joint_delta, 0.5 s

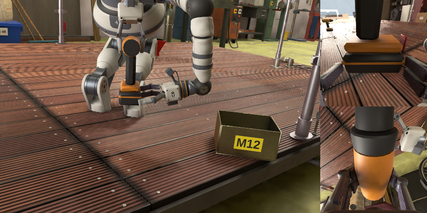R joints 151 -7 76 106 81 68 102, 391 134 356, 37 17 -91, -27 96 7, 58. L joints 125 25 -7 93 82 -84 -10, 381 166 183, 25 -94 -24, -97 -26 -2, 120. Torso joints 162. Camera 1411 398 502, -94 -14 -31, -17 98 9

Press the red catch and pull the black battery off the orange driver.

R503503506502507503497491 L491477535503529532492500
